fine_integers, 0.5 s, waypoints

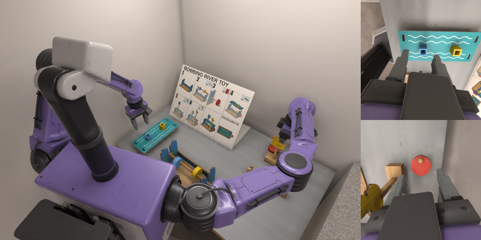R 607 -459 82, 4 17 -99, 98 -20 0, 64. L 458 177 135, 0 0 -100, 85 -53 0, 50. Base. Camera -171 -330 898, 65 30 -70, 36 -93 -7
60659,-45872,8190,-23465,-19128,-2035,6433,45792,17682,13457,-27428,-15282,-73,4984,0,0,0

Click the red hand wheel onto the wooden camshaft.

60840,-44761,1738,-23466,-19127,-2029,6433,45790,17700,13453,-27428,-15281,-72,4984,1,0,1
